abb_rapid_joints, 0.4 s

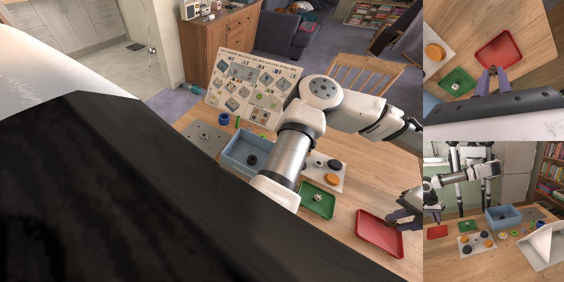R joints -15 105 96 104 -104 -82 -70, 633 -297 102, -1 2 -100, -31 -95 -1, 19. Torso joints 553. Base. Camera 229 47 589, 49 39 -78, 62 -78 0
MoveAbsJ [-14.7,105.4,95.9,104.3,-104.0,-81.6,-69.8], vmax, fine, tool0;
g_MoveTo 18.8;
Set_torso [552.9];
Set_base [0.0,0.0,0.0];

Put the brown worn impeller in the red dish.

MoveAbsJ [-10.7,102.5,99.2,101.8,-100.5,-79.2,-71.2], vmax, fine, tool0;
g_MoveTo 0.7;
